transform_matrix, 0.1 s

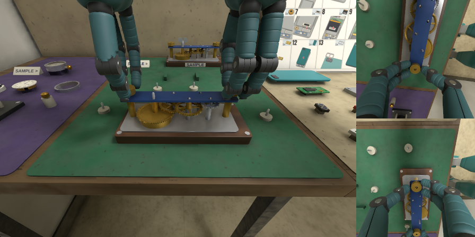R 394 -79 78, -1 0 -100, -100 -4 1, 22, tips 0 -20 146, 12 19 147, -12 19 147. L 392 77 77, -1 0 -100, -100 -10 1, 21, tips 0 19 146, 12 -18 147, -12 -18 146. Base. Head 0 37. Camera 188 0 166, 80 0 -60, 0 -100 0
right matrix: 0.038 -0.999 -0.007 0.394 -0.999 -0.038 -0.005 -0.079 0.004 0.007 -1.000 0.078; gripper: 0.022; thumb: 0.000 -0.020 0.146; index: 0.012 0.019 0.147; middle: -0.012 0.019 0.147
left matrix: 0.098 -0.995 -0.010 0.392 -0.995 -0.098 -0.001 0.077 0.000 0.010 -1.000 0.077; gripper: 0.021; thumb: 0.000 0.019 0.146; index: 0.012 -0.018 0.147; middle: -0.012 -0.018 0.146
base: 0.000 0.000 0.000
head: 0.002 0.645

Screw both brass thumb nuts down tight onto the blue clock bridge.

right matrix: 0.503 -0.864 -0.006 0.394 -0.864 -0.503 0.001 -0.078 -0.004 0.005 -1.000 0.078; gripper: 0.023; thumb: 0.000 -0.021 0.146
left matrix: 0.554 -0.833 -0.008 0.392 -0.833 -0.554 -0.005 0.077 0.000 0.010 -1.000 0.077
